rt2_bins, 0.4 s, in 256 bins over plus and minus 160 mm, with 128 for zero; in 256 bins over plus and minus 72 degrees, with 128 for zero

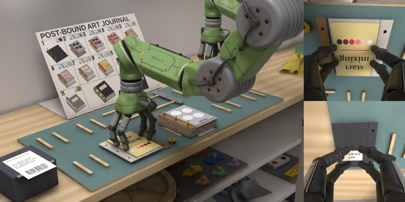R 584 -339 85, 0 0 -100, 0 100 0, 14, tips 18 -15 147, 18 15 147, -18 15 147, -18 -15 147. L 399 206 35, 1 0 -100, 1 100 0, 67, tips 18 40 147, 18 -43 147, -18 -42 147, -18 43 147. Base. Camera -495 939 626, 69 -62 -38, -67 -74 -2

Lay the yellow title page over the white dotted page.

0 128 128 128 128 128 128 227 128 128 128 128 128 128 128 128 128 128 128 128 128 128 137 128 128 128 150 128 116 125 128 146 124 128 146 123 128 110 124 128 128 128
